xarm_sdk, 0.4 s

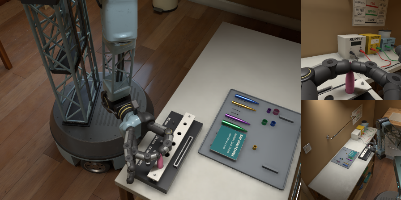R 385 -659 114, 61 -79 7, -79 -61 -3, 0, tips 0 -12 158, 30 95 176, 0 9 160, -30 106 172. Base. Camera 406 -1126 881, -7 66 -75, 100 10 0
arm.set_servo_cartesian([384.6, -659.5, 114.3, -27.6, -85.8, 155.0])
arm.set_gripper_position(0)
arm.move_thumb(0.0, -12.4, 157.8)
arm.move_index(30.3, 94.9, 176.1)
arm.move_middle(0.0, 9.0, 160.2)
arm.move_ring(-30.3, 105.5, 171.9)
base.move(0.0, 0.0, 0.0)

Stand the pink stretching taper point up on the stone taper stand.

arm.set_servo_cartesian([384.4, -659.0, 103.1, -28.9, -85.9, 156.3])
arm.move_thumb(0.0, -5.0, 153.2)
arm.move_middle(0.0, -5.9, 150.2)
arm.move_ring(-30.3, 108.5, 169.6)
base.move(0.2, 0.0, 0.0)
